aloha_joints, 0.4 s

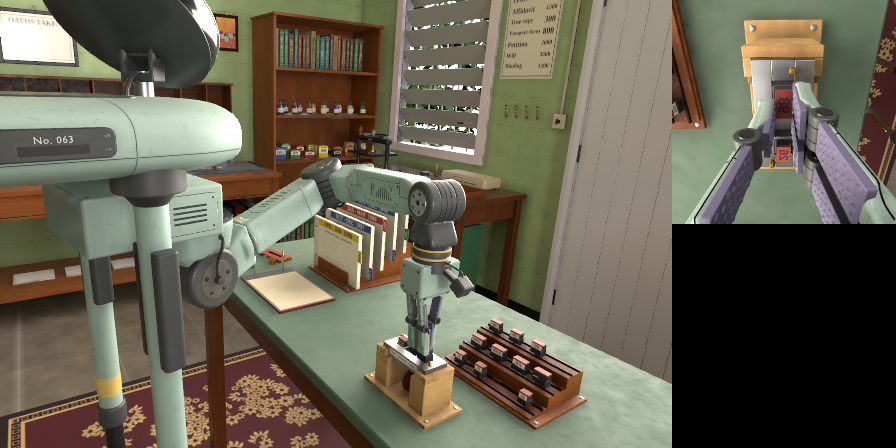R joints -12 108 76 118 68 94 -7, 485 -313 125, 1 0 -100, -98 20 -1, 12. Torso joints 578. Base. Camera -141 -730 534, 67 69 -27, 73 -69 4
[-0.210, 1.878, 1.325, 2.052, 1.192, 1.635, -0.121, 0.10, 0.578, 0.000, 0.000, 0.000]

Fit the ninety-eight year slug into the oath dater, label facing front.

[-0.213, 1.864, 1.348, 2.067, 1.212, 1.619, -0.123, 0.00, 0.578, 0.000, 0.000, 0.000]
